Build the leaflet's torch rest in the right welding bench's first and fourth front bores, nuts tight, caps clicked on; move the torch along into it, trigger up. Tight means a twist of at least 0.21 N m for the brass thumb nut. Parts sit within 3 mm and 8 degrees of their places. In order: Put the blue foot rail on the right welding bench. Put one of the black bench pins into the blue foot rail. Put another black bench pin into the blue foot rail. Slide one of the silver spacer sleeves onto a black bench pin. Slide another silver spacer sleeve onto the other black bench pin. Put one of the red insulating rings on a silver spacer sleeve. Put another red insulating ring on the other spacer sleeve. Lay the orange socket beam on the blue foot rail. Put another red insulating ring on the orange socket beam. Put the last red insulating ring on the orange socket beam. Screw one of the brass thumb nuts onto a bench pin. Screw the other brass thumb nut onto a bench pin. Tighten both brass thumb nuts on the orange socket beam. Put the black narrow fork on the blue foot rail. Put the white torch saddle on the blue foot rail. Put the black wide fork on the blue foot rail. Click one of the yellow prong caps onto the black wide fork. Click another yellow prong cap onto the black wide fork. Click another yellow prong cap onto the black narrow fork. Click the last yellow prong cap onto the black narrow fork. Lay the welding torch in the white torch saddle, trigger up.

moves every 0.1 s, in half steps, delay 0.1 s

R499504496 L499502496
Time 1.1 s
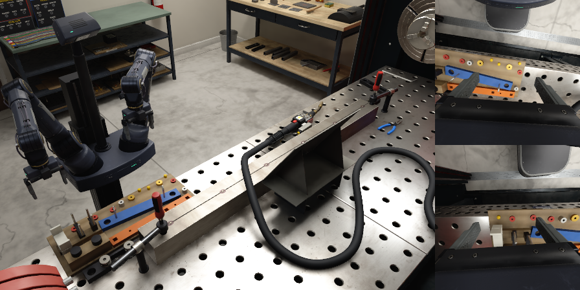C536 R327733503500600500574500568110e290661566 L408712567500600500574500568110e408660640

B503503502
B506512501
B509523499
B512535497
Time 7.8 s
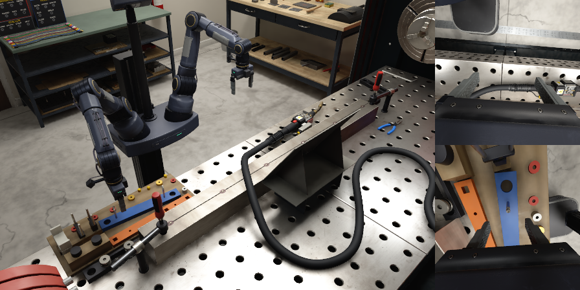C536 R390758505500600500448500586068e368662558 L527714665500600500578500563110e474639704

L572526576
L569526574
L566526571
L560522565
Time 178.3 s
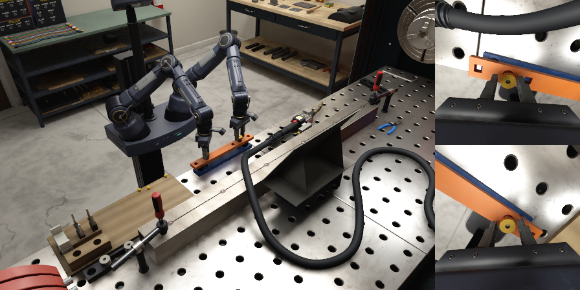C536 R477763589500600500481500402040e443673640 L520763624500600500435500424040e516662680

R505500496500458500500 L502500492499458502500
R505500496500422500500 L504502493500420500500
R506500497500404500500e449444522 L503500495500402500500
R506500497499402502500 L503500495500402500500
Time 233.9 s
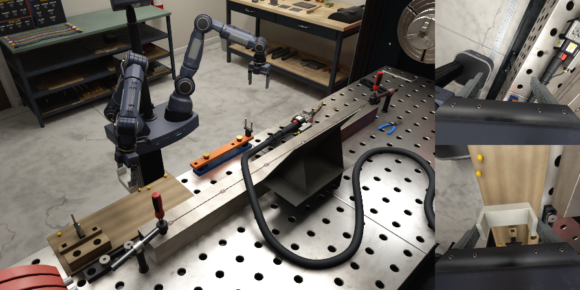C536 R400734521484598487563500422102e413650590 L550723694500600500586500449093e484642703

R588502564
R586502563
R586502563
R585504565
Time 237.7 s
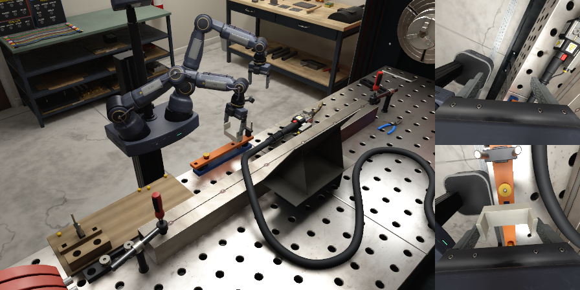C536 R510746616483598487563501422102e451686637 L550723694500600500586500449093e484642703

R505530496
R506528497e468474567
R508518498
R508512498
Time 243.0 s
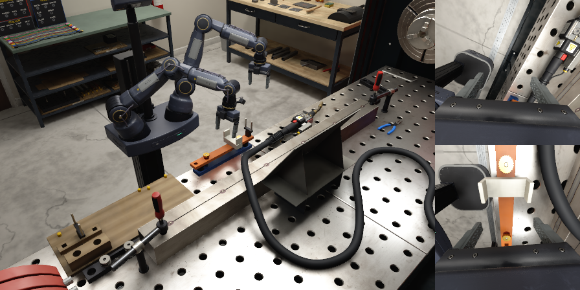C536 R499743606487598487571500430101e445677642 L550723694500600500586500449093e484642703

R422506423501476498500
R422504423501476498496e422422534
R424504426502476501500
R423504424502476501496
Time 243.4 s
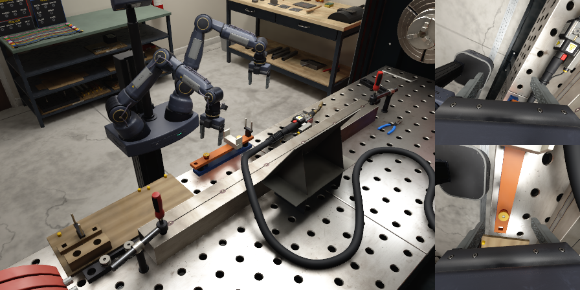C536 R481744590491599487583500444092e437664639 L550723694500600500586500449093e484642703

R422504423501476498500
R423504424501476498496
R425504424502476501500
R424504422502476501495
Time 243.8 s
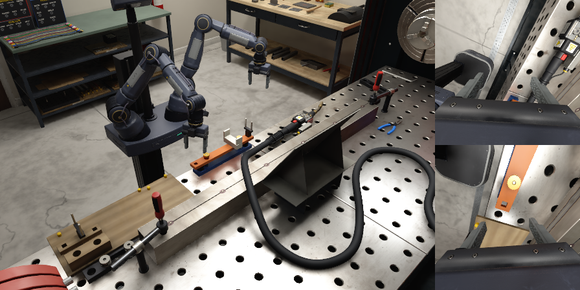C536 R463745575495599487592500460084e430655630 L550723694500600500586500449093e484642703

R422502423502476501500e414440491
R423502424502478501496e414444491
R423502421502478501500e410446485
R423502421500476500496e408448484
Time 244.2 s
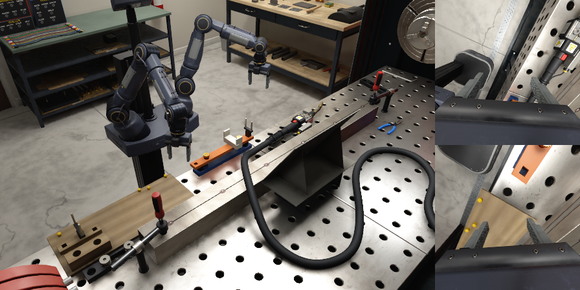C536 R445745559497599489597500477075e422648617 L550723694500600500586500449093e484642703

R421500420500476500500e407452483
R422500418502478501496
R422500418501478503500
R418500416501476503495
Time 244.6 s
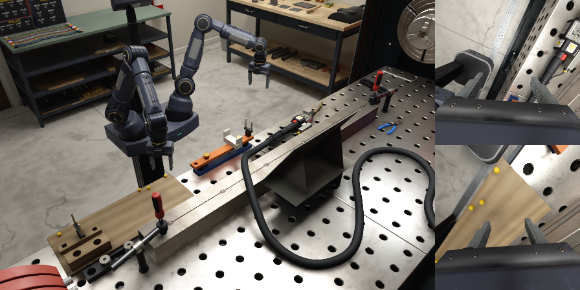C536 R428746543500600491600500494067e413645602 L550723694500600500586500449093e484642703

R421500420501476503500
R417500418502476501496
R417500418502476501500
R416500417501478503496
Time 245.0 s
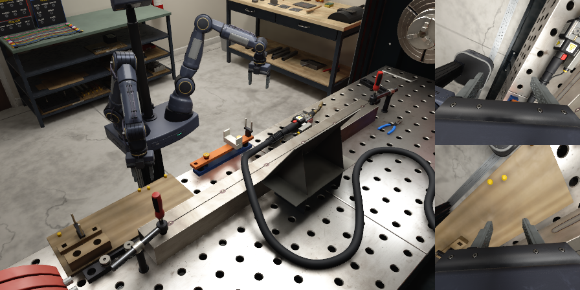C536 R410747528501600494599499513058e403646588 L550723694500600500586500449093e484642703

R418500421501478503500
R416500420501476503496e426484493
R416500420501476503500e431488492
R415500419501476503496e432490490
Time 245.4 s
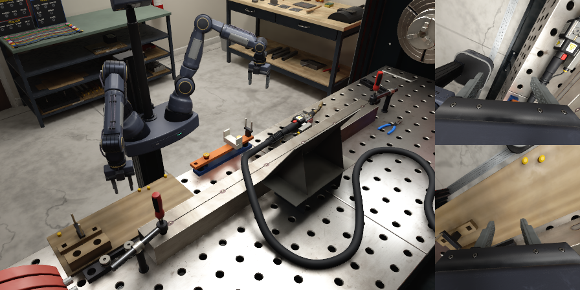C536 R392748513502600496595500531050e395650575 L550723694500600500586500449093e484642703

R413500418502478501500
R416502420502478501495
R416502420501478503500
R416502420501476503497
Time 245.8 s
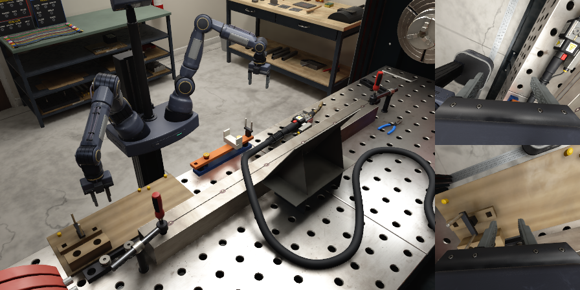C536 R374748497502600498588499547041e388659562 L550723694500600500586500449093e484642703

R422502425501478503500
R432502433501482503500
R444502444501486503500
R455502453501490503500
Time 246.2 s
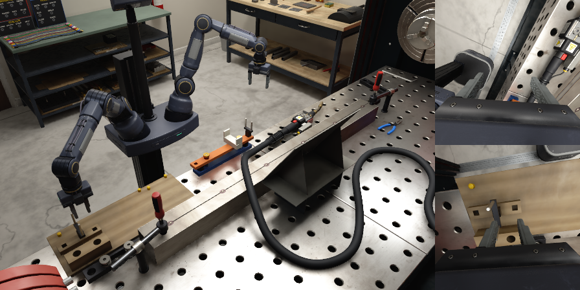C536 R358749484500600500580500560038e380671551 L550723694500600500586500449093e484642703

R474502468
R491500484500498500497
R497500489500500500497
hold
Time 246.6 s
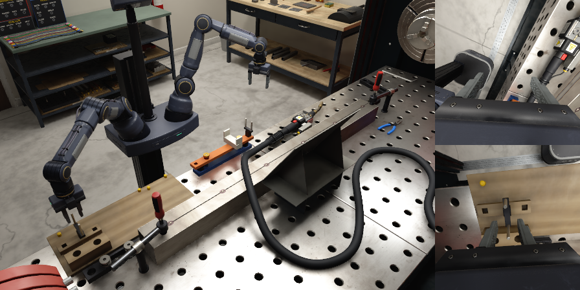C536 R354749480500600500577500563038e376677547 L550723694500600500586500449093e484642703

R499500490
hold
hold
hold
R500514488
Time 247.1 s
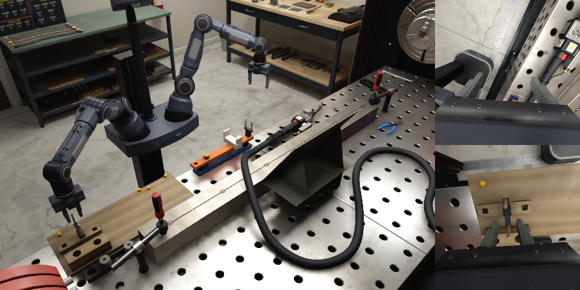C536 R354749480500600500578500563035e376677547 L550723693500600500586500449093e484642703

R500530488
R498552487
R497566489e490470518
R499564490
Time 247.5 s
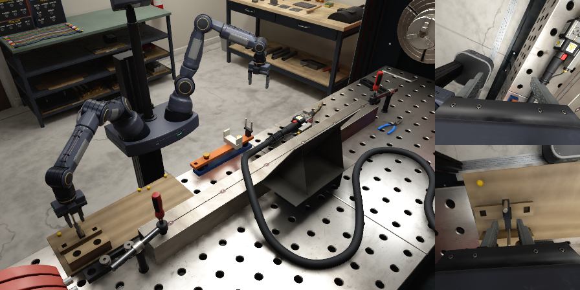C536 R354757479500600500578500563035e376680546 L550723694500600500586500449093e484642703

R499556490
R497542489
R499530490
R499514490
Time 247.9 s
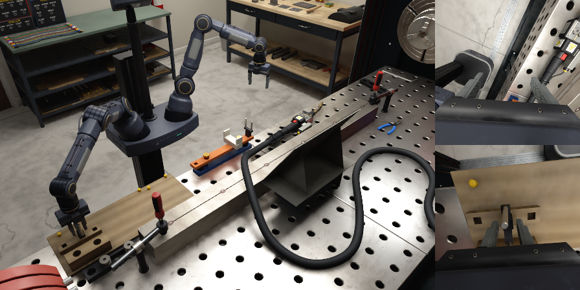C536 R354768479500600500578500563035e377685543 L550723693500600500586500449093e484642703

hold
hold
R499500490500500500465
hold
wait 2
